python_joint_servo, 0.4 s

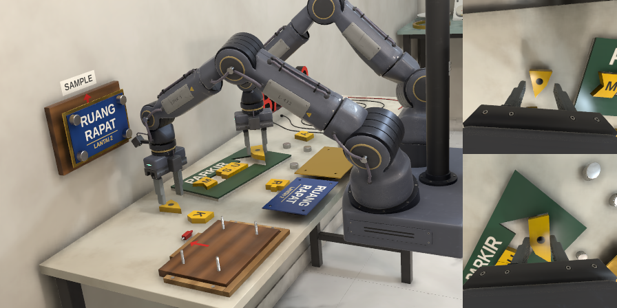R joints -28 51 -27 84 1 51 67, 536 -123 47, 0 -1 -100, -85 -52 0, 38. L joints -1 53 -6 66 -17 61 -4, 606 238 43, 0 0 -100, -17 -99 0, 55. Torso joints 473. Base. Camera -345 1438 682, 50 -80 -34, -86 -49 -11
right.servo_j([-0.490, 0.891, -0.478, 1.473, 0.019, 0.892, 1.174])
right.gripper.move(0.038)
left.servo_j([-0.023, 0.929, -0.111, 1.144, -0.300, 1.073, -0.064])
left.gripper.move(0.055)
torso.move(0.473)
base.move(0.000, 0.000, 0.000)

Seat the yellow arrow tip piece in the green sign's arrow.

right.servo_j([-0.481, 0.909, -0.474, 1.478, 0.022, 0.868, 1.172])
right.gripper.move(0.029)
left.servo_j([-0.018, 0.946, -0.112, 1.150, -0.302, 1.050, -0.062])
